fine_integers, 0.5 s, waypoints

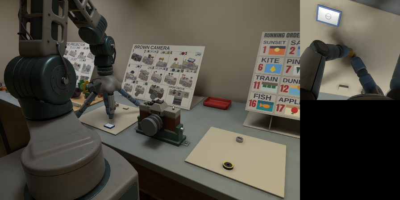R 391 248 32, 0 0 -100, 48 88 0, 12, tips 0 -15 157, 124 0 138, 0 15 157, -122 0 140. Base. Camera -90 -313 350, 75 56 -35, 59 -81 -3
39112,24781,3211,7716,30418,26,1186,0,-1540,15724,12393,0,13823,0,1546,15706,-12248,0,13959,0,0,0

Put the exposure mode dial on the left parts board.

39101,24406,5863,7715,30419,24,1272,0,-1563,15735,12411,0,13840,0,1622,15715,-12408,0,13761,-5,1,0
